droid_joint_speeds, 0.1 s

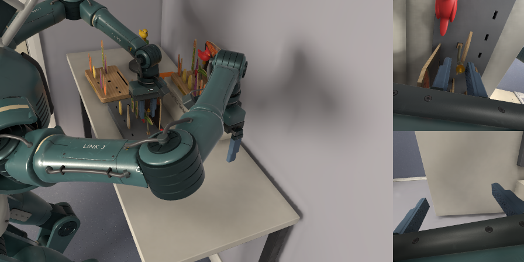R joints 121 54 -110 96 -72 93 -141, 468 -293 240, 0 0 -100, 0 100 0, 110. L joints 104 20 -113 92 -76 72 -29, 466 59 99, -1 0 -100, -99 11 1, 26. Torso joints 354. Base. Camera 15 -776 783, 49 61 -62, 82 -56 10

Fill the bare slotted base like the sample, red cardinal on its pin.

[0.00, 0.00, 0.00, 0.00, 0.00, 0.00, 0.00, 0.00, -0.02, -0.01, -0.01, -0.01, -0.01, -0.01, 0.00, 0.76, 0.000, 0.000, 0.000, 0.00]
